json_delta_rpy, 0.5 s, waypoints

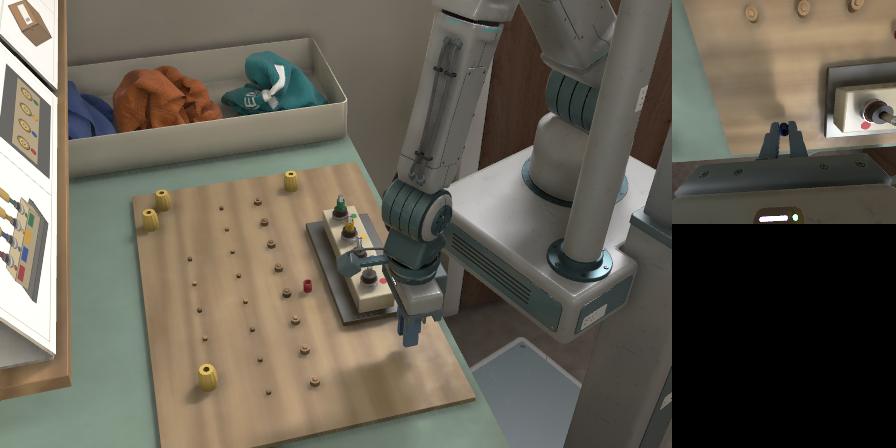R 16 379 45, 0 -1 -100, 93 -36 0, 12. Base. Camera -543 916 867, 63 -46 -63, -59 -81 0

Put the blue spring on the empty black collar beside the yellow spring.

{"arm": {"position": {"x": 115.2, "y": -24.6, "z": 93.3}, "rotation": {"roll": 0.0, "pitch": 0.2, "yaw": 0.0}, "grip": 0.07}, "base": {"forward": 0.1, "left": 0.0, "turn_left": 0.0}}
